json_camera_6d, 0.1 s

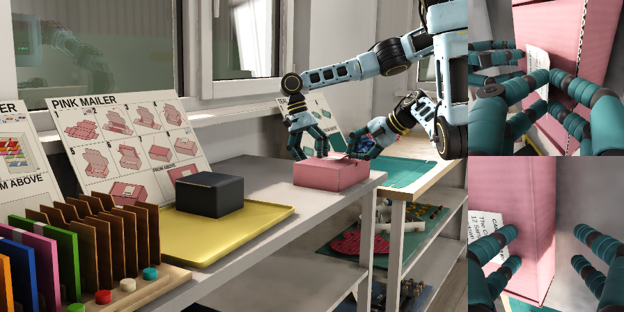R 232 0 1476, 28 96 -3, -74 24 63, 54, tips 18 -35 131, 19 35 131, -19 35 131, -19 -35 131. L 337 -13 1393, -63 51 59, 49 84 -21, 0, tips 19 9 130, 19 -4 129, -19 -4 129, -19 8 130. Base. Camera 344, 0 -98 -19
{"right": {"position": [0.232, 0.000, 1.476], "rotation": [-0.608, 0.150, -0.780, -0.744, 0.235, 0.625], "gripper": 0.054, "thumb": [0.018, -0.035, 0.131], "index": [0.019, 0.035, 0.131], "middle": [-0.019, 0.035, 0.131], "ring": [-0.019, -0.035, 0.131]}, "left": {"position": [0.337, -0.013, 1.393], "rotation": [0.605, -0.155, 0.781, 0.493, 0.843, -0.214], "gripper": 0.000, "thumb": [0.019, 0.009, 0.130], "index": [0.019, -0.004, 0.129], "middle": [-0.019, -0.004, 0.129], "ring": [-0.019, 0.008, 0.130]}, "base": [0.000, 0.000, 0.000]}

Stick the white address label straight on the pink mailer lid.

{"right": {"position": [0.232, 0.001, 1.476], "rotation": [-0.608, 0.150, -0.779, -0.745, 0.230, 0.626], "gripper": 0.053, "thumb": [0.018, -0.034, 0.131], "index": [0.019, 0.035, 0.131], "middle": [-0.019, 0.035, 0.131], "ring": [-0.019, -0.035, 0.131]}, "left": {"position": [0.337, -0.013, 1.393], "rotation": [0.605, -0.155, 0.781, 0.493, 0.843, -0.215], "gripper": 0.000, "thumb": [0.019, 0.003, 0.128], "index": [0.019, 0.005, 0.125], "middle": [-0.019, 0.006, 0.125], "ring": [-0.019, -0.003, 0.125]}, "base": [0.000, 0.000, 0.000]}
